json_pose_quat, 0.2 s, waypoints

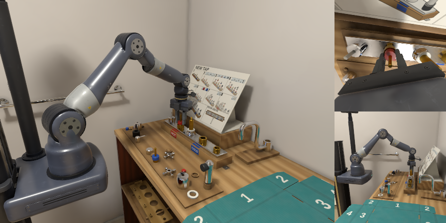R 615 137 85, 0 0 -100, 40 -91 0, 30. Base. Camera 51 -730 510, 46 82 -34, 87 -49 -1
{"arm": {"position": [0.615, 0.137, 0.085], "rotation": [0.001, -0.978, -0.207, 0.000], "gripper": 0.030}, "base": [0.000, 0.000, 0.000]}

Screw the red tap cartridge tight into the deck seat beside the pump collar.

{"arm": {"rotation": [0.001, -0.978, -0.207, 0.001], "gripper": 0.041}}
